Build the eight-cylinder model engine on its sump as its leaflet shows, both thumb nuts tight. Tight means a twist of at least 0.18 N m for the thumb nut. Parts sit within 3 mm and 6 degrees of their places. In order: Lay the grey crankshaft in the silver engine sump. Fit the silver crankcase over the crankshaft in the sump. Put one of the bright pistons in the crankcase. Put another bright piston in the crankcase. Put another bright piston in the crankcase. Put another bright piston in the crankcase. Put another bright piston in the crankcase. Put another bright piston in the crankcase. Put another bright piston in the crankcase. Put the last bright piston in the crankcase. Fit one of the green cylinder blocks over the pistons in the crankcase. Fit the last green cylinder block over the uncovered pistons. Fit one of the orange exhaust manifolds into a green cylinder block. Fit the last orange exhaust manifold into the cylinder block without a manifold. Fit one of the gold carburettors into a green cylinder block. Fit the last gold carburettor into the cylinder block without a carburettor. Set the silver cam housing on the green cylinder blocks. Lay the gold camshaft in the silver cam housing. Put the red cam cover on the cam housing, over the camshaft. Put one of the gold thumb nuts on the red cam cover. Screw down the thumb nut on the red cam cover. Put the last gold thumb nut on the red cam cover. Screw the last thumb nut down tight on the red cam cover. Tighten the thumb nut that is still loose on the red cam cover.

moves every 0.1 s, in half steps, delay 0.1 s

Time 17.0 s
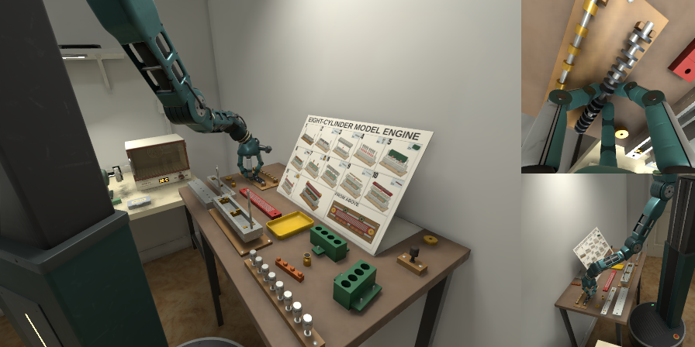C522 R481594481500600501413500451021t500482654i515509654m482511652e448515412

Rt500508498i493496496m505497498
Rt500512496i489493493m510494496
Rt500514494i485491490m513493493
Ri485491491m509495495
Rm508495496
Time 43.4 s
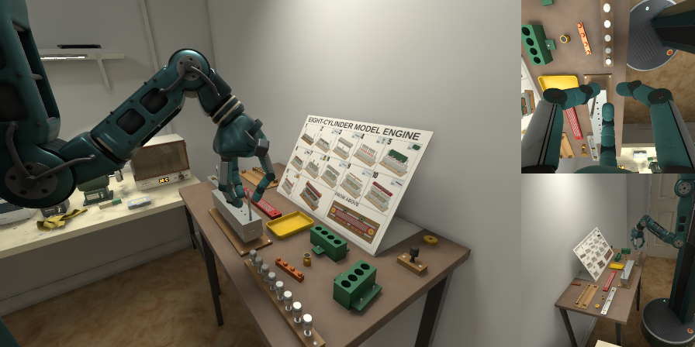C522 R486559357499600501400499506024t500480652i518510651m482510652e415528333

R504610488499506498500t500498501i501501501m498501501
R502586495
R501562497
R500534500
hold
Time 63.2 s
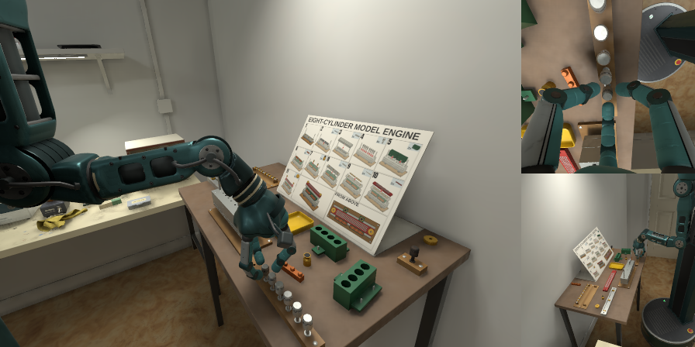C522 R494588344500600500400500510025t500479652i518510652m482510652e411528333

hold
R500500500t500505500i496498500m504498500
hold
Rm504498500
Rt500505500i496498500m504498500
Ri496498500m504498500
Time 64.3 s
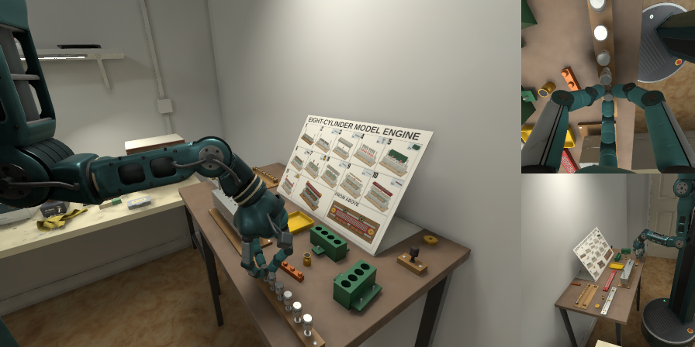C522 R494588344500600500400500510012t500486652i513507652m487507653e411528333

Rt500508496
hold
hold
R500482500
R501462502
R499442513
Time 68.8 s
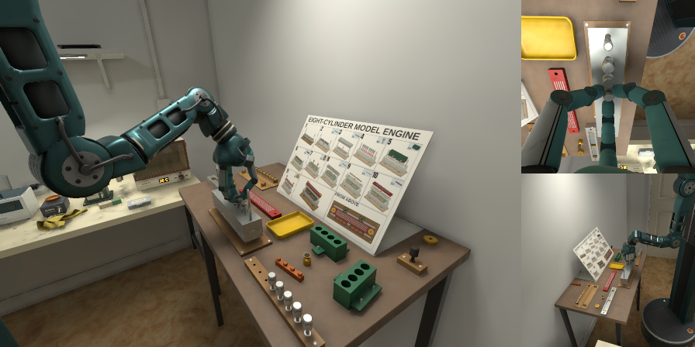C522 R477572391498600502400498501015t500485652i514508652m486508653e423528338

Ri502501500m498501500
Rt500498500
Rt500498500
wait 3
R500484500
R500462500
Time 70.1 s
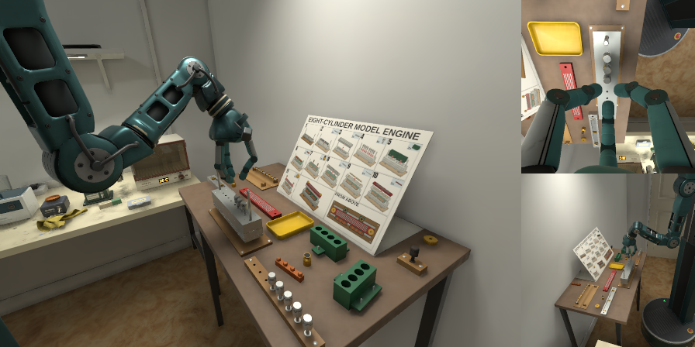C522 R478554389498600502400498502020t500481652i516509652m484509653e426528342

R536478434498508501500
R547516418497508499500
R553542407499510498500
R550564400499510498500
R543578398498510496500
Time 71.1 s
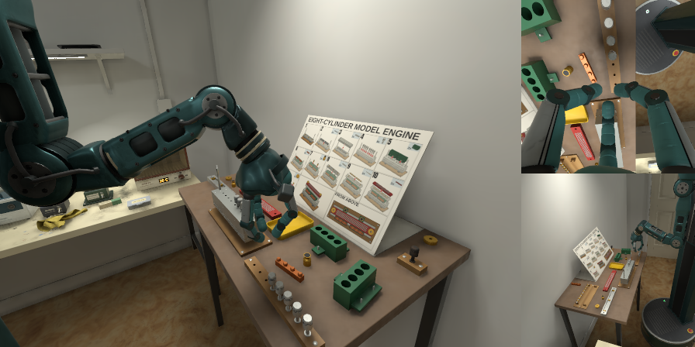C522 R496572346499600501401499516020t500481652i516509652m484509653e416528334

R501544465499504498500
R501522482
hold
hold
hold
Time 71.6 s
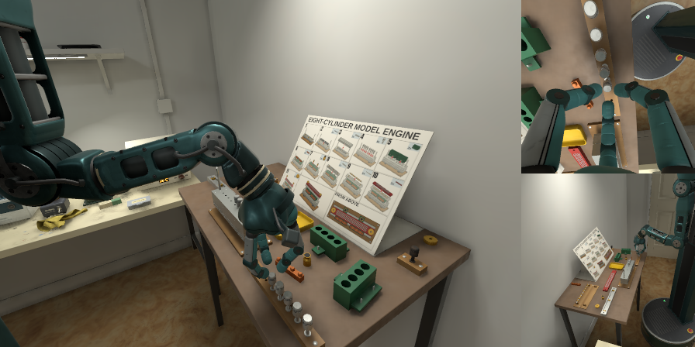C522 R497582337500600500402500519020t500481652i516509652m484509653e414528335

R501514502t500497500i503502500m497502500
R501526502
R501532502i502501500
R501526502
R499516503
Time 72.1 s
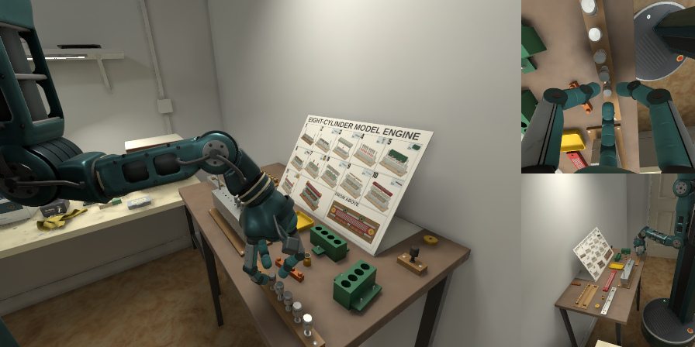C522 R497586338500600500402500519026t500479652i518511652m482511653e414528334

R498506501
hold
hold
R500500500t500503500i498499500m503498500
Rt500505500i496498500m505497500
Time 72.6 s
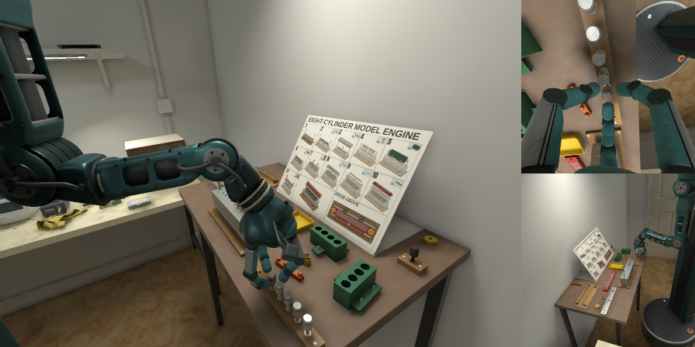C522 R497588338500600500402500519026t500479652i518511652m481511653e414528334

Rt500505500
Rt500505500i496498500m505497500
Rt500505500i496498500m505497500
Rt500505500i496498500m505497500
Rt500501500i499500500m502499499
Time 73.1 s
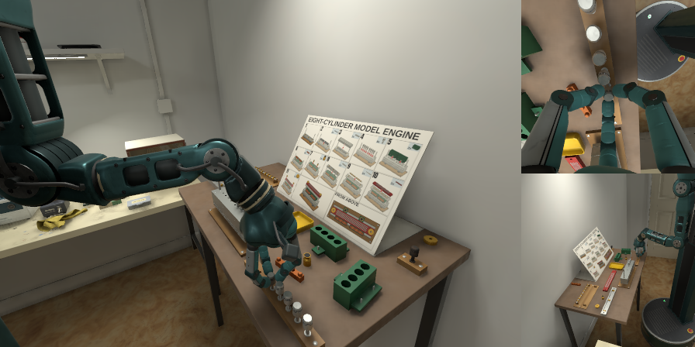C522 R497588338500600500402500519013t500486653i514508653m487507653e414528334

Rt500504498i495497497m506497496
Rt500507496i491495495m510494494
Rt500509495i489493493m511493493
hold
Ri490494494
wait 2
R500480500
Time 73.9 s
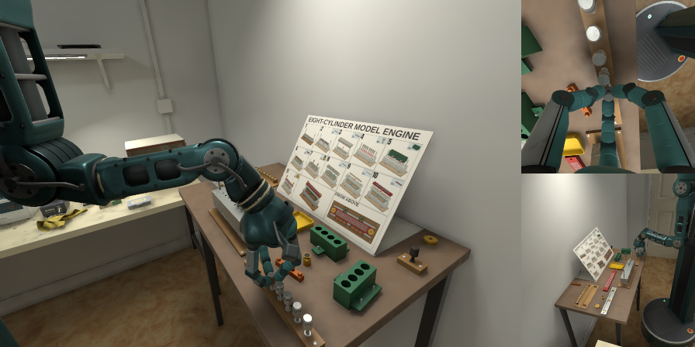C522 R497588338500600500402500519010t500487652i513507652m489506652e414528334

R501458502
R500434517498498501500
R497420536498496501500
R494402559500494500500
R490392575500494500500
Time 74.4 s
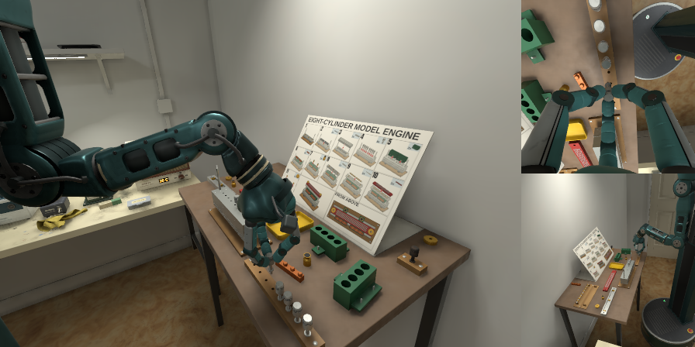C522 R496576341500600499402500518010t500487652i513507652m489506652e415528334

R483390591501492502500
R475394597501492502500
R465402600501492502500
R458410603501492502500
R447424604501490502500
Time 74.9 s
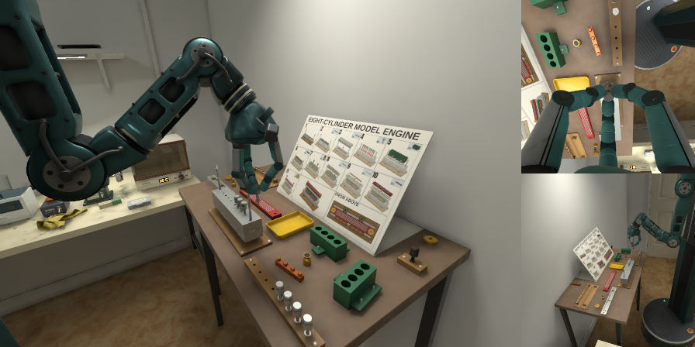C522 R491549363501600499401501511010t500487652i513507652m489506652e425528338

R440442602502490499500
R444476590501490502500
R456512578
R468558565500494504500
R478592552
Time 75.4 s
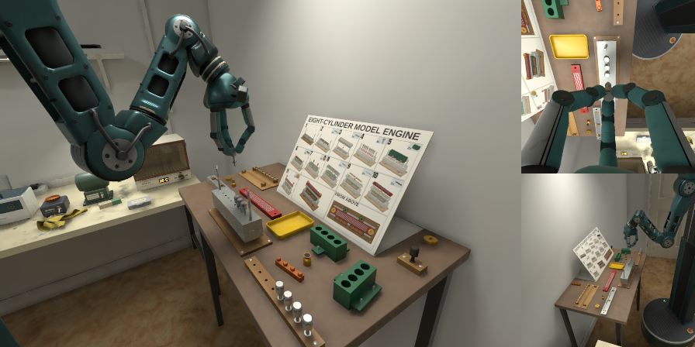C522 R478539387501600499400501503010t500487652i513507652m489506652e431526349

R485612532501496502500
R492610518
R497590508
R499562503
R500532500
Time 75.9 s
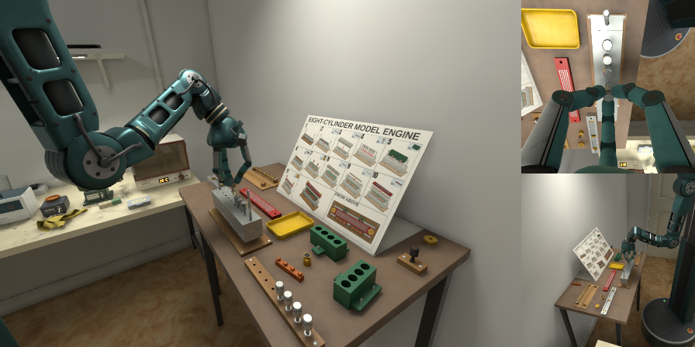C522 R474564395500600499400500501010t500487652i513507652m489506652e425528343

R500512500
hold
hold
R500500500
R501504502501500502500
R501508502500500504500
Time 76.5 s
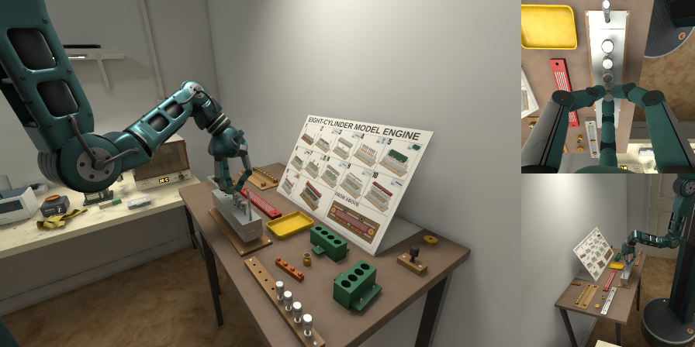C522 R474568395500600500400500501010t500487652i513507652m489506652e424528341

R503510501
R503510501
R500510500
R497510499
R498510501
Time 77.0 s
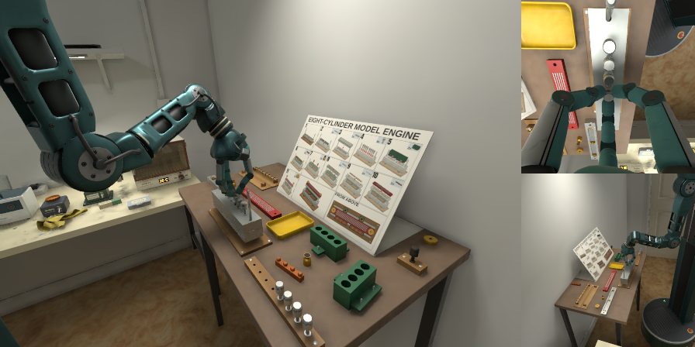C522 R475570396498600499400498501010t500487652i513507652m489506652e425528342

R500508500i491493495m510495495
hold
R500502500
hold
hold
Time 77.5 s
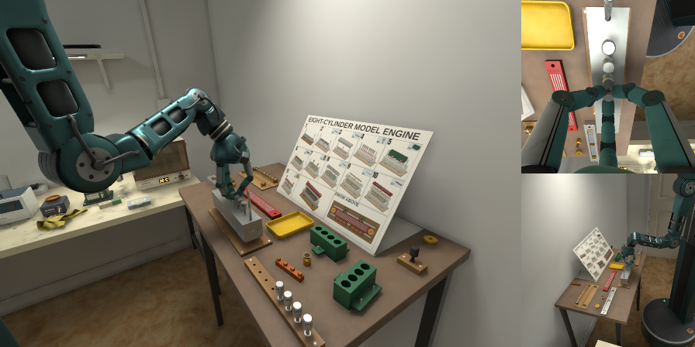C522 R474572396498600499400498501010t500487652i513507652m489506652e424528341

Rt500506497i493495496m508496496
Rt500502499i498498499m503499499
Rt500499500i501500500m499500500
Rt500499500i501501500m499501500
Rt500498500i501501500m498501500
Rt500498500i502501500m498501500
Rt500498500
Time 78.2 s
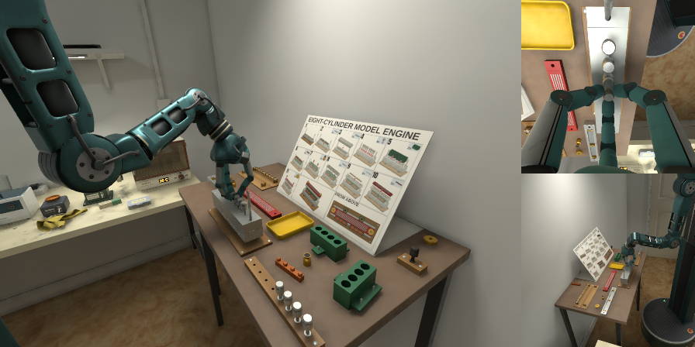C522 R474572396498600499400498501015t500485652i514508652m487508653e424528341

Rt500498500m498501500
Rt500498500m498501500
hold
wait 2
R500482500
R501460497500502500500
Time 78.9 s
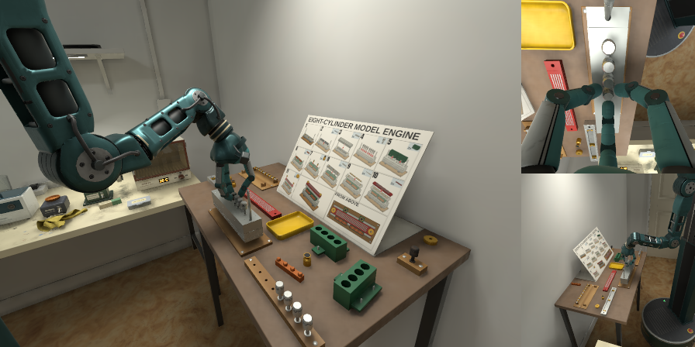C522 R474572396498600499400498501020t500481652i516509652m484509653e424528341

R503436490500516500500
R503426481500532500500
R504432466503556497500
R506448452507574491500
R506468441517578478500
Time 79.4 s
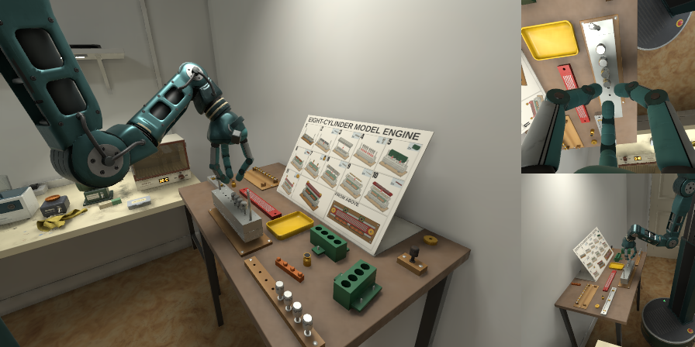C522 R475557392499600501403499522020t500481652i516509652m484509653e427527345

R506484435527574465500
R509494436530570462500
R517500441531568466500
R526508446537572474500
R528512447544574480500
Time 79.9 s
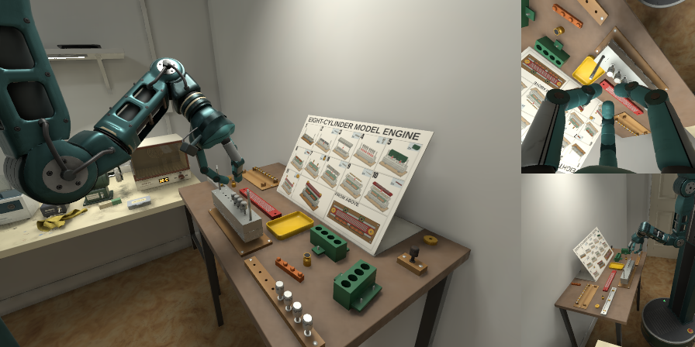C522 R478552377530594516437507578020t500481652i516509652m484509653e418528332

R527514450549576487500
R525514451553578492500
R522514452555578497500
R518514454556578499500
R515514457555578503500
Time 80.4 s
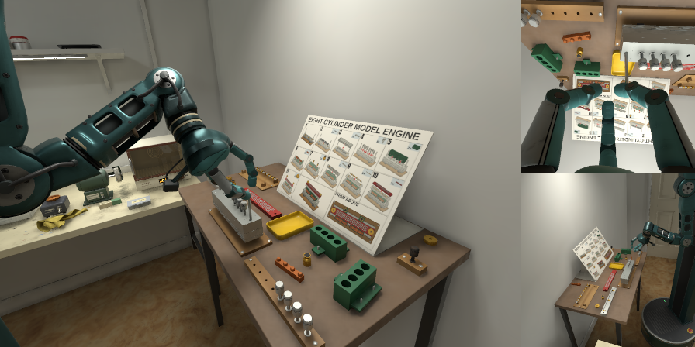C522 R486556365554580525499471596020t500481652i516509652m484509653e409527324

R514514460557580507500
R513514462556580510500
R511514463556578510500
R510514461555578512500
R508514460555580512500
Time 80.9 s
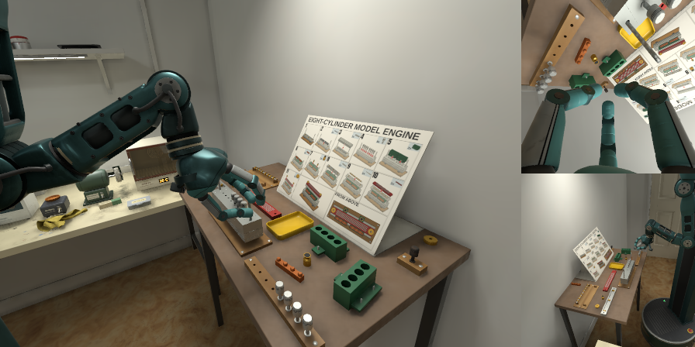C522 R490559354567572520557434549020t500481652i516509652m484509653e403526328

R510512461552582516500
R508514462551580518500
R509514459549580519500
R505518455546582522500
R505518453542582524500
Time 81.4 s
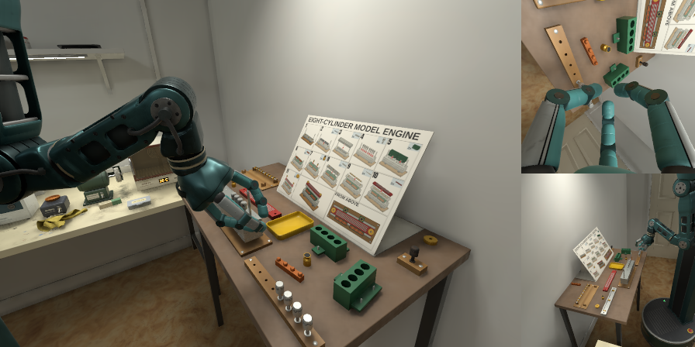C522 R492563343565575505573439468020t500481652i516509652m484509653e403526335

R504520451540580525500
R502522447537580528500
R501522444534580531500
R498524442531578535500
R497528441528576538500
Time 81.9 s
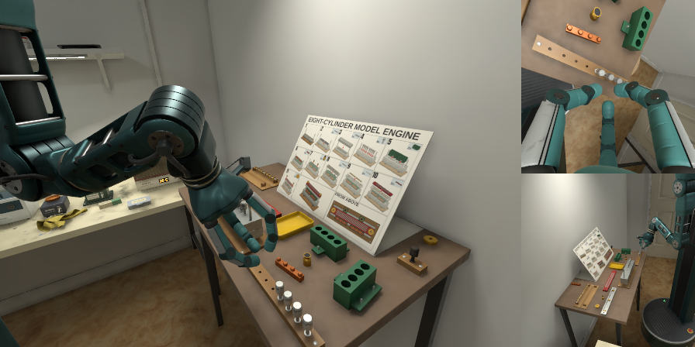C522 R492568330544589493536475410020t500481652i516509652m484509653e412528338

R494532438526574543500
R492532438523572545500
R490530444517570536500
R490526454511564526500
R489520468505552513500
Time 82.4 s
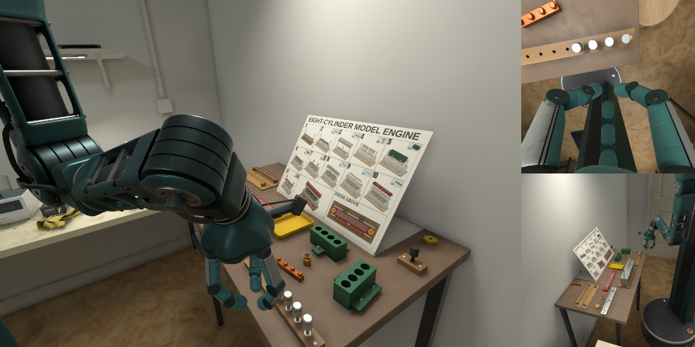C522 R489577315506600498476499403020t500481652i516509652m484509653e425528332

R491512482502538504500
R494506491500520500500
hold
hold
hold
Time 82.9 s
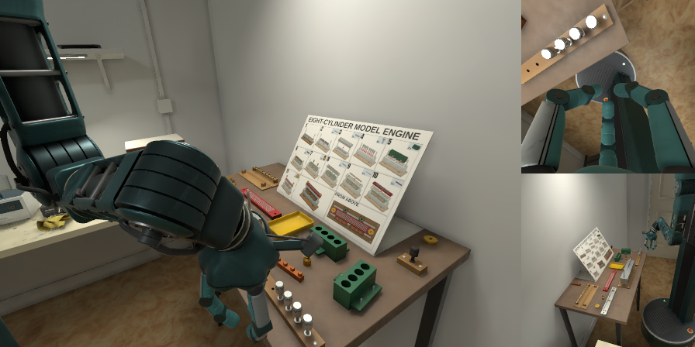C522 R487580310500600500450500414020t500481652i516509652m484509653e425528332

hold
B501500500
B509500500
B522500500
B531500500
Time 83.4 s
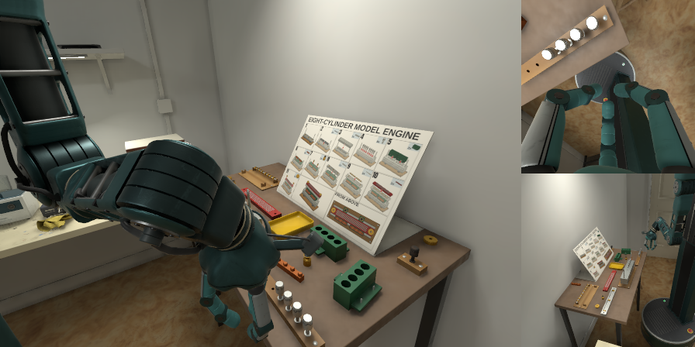C522 R488580311500600500450500413020t500481652i516509652m484509653e425528333

R504502509 B527500499
hold
hold
hold
hold
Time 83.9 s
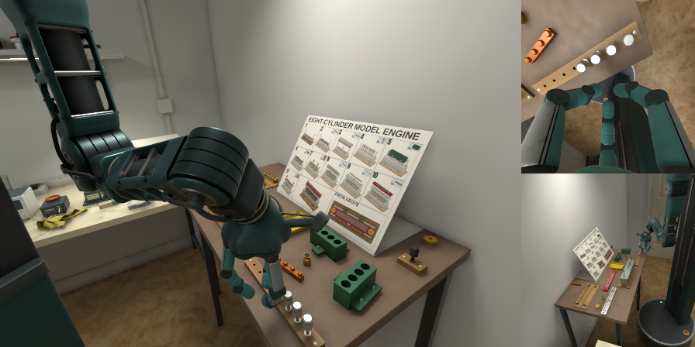C522 R492580322499600499450499413020t500481652i516509652m484509653e429528342

hold
hold
hold
hold
hold
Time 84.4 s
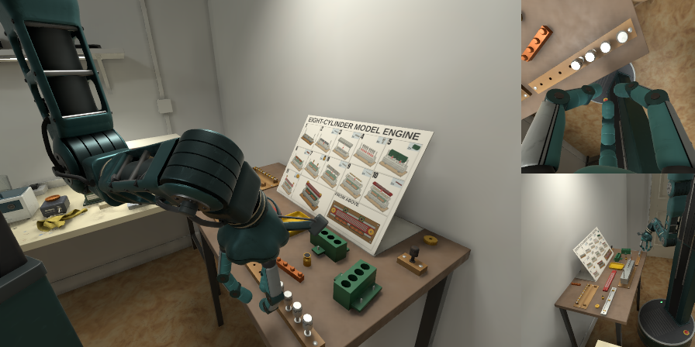C522 R492580320500600500450500413020t500481652i516509652m484509653e429528342

hold
R500500500500502500500
R506502509500510500500
R508502514500524500500
R512502519500542500500
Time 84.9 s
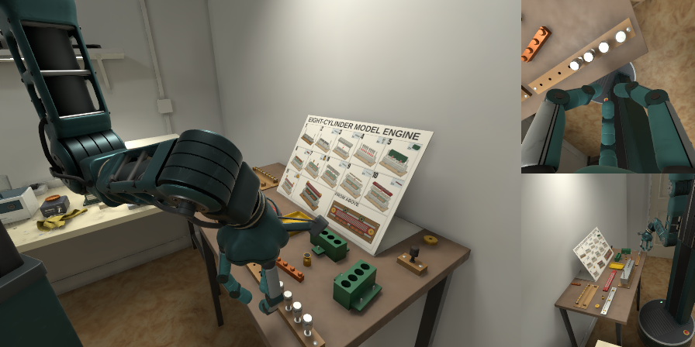C522 R492580320500600500447500415020t500481652i516509652m484509653e428528342

R515504522500558500500
R518506529500572500500
R523506534499580498500
R523506536499576498500
R522506532499568498500
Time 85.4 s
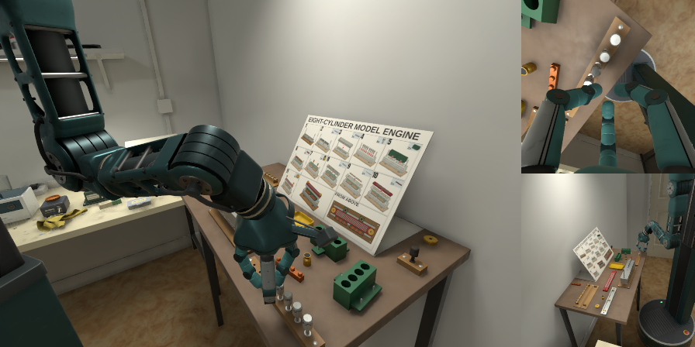C522 R496581326499600500412499453020t500481652i516509652m484509653e422528346

R516504524499552498500
R510502515499536498500
R505500507
R501500502500506500500
hold
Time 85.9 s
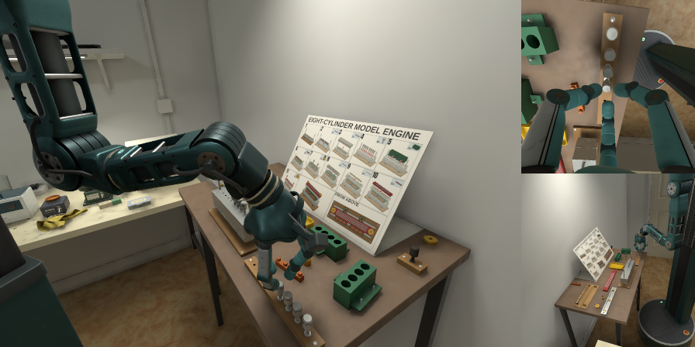C522 R500582332500600500400500492020t500481652i516509652m484509653e418528346

hold
hold
hold
R501512502t500497500i502501500m497501500
R501526502
R501532502i502501500
